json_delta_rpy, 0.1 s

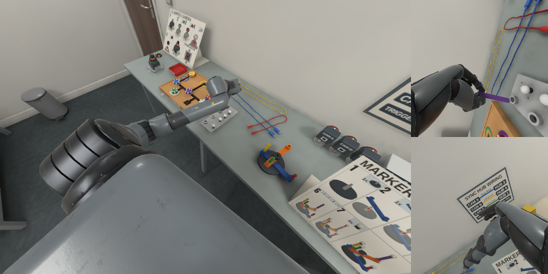R 494 -276 500, 59 67 -45, 70 -70 -12, 96, tips 17 -13 122, 29 106 123, 6 107 125, -18 107 121. L 677 308 119, 44 40 -81, -83 53 -19, 0, tips 16 -37 123, 25 -59 125, 6 -44 68, -13 -40 60. Base. Head 37 57. Camera 106 42 631, 43 33 -84, 61 -79 0

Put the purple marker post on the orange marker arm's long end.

{"left": {"position": {"x": -3.5, "y": -15.1, "z": 8.3}, "rotation": {"roll": 0.2, "pitch": 0.1, "yaw": -2.0}}}
